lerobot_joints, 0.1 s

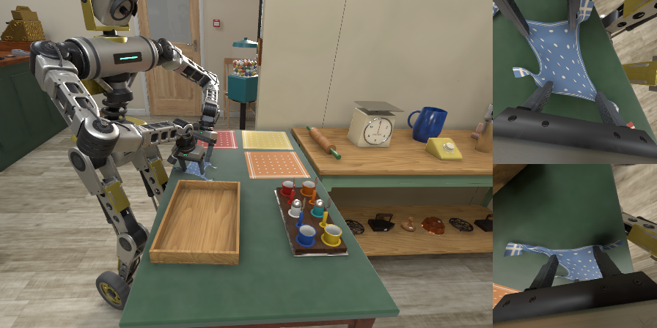R joints 58 18 -95 99 63 -62 -18, 316 55 16, -7 33 -94, -98 -21 0, 66. L joints 21 59 -59 124 61 -67 -45, 267 169 16, -5 -32 -94, -99 16 0, 81. Torso joints 428. Base. Camera 909 -700 543, -38 80 -46, 89 45 4
{"right_j1.pos": 58.0, "right_j2.pos": 17.5, "right_j3.pos": -95.5, "right_j4.pos": 99.3, "right_j5.pos": 63.1, "right_j6.pos": -62.5, "right_j7.pos": -18.2, "right_grip.pos": 60, "left_j1.pos": 21.3, "left_j2.pos": 59.4, "left_j3.pos": -59.4, "left_j4.pos": 123.6, "left_j5.pos": 60.7, "left_j6.pos": -66.9, "left_j7.pos": -44.8, "left_grip.pos": 73, "t1.pos": 428.1, "forward.pos": 0.0, "left.pos": 0.0, "turn_left.pos": 0.0}

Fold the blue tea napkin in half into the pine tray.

{"right_j1.pos": 57.6, "right_j2.pos": 17.5, "right_j3.pos": -96.1, "right_j4.pos": 97.6, "right_j5.pos": 62.8, "right_j6.pos": -62.5, "right_j7.pos": -19.0, "right_grip.pos": 60, "left_j1.pos": 20.7, "left_j2.pos": 59.4, "left_j3.pos": -59.5, "left_j4.pos": 121.8, "left_j5.pos": 59.5, "left_j6.pos": -65.9, "left_j7.pos": -44.6, "left_grip.pos": 73, "t1.pos": 426.4, "forward.pos": 0.0, "left.pos": 0.0, "turn_left.pos": 0.0}
